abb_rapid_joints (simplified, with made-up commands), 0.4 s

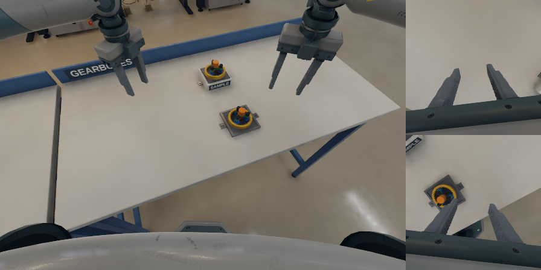R joints 95 47 -86 113 -84 96 -96, 553 -240 177, 0 0 -100, -31 -95 0, 70. L joints 94 44 -92 106 93 -90 124, 592 234 137, 0 0 -100, 88 -47 0, 60. Torso joints 734. Base. Camera 126 1 565, 54 1 -84, 2 -100 0
T_ROB_R: MoveAbsJ [94.9,47.3,-85.6,113.1,-84.0,96.1,-96.0], v10, fine, tool0;
T_ROB_R: g_MoveTo 69.8;
T_ROB_L: MoveAbsJ [94.3,44.3,-91.5,106.1,93.1,-90.5,123.6], v10, fine, tool0;
T_ROB_L: g_MoveTo 60.1;
Set_torso [734.1];
Set_base [0.0,0.0,0.0];

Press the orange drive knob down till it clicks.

Stop;
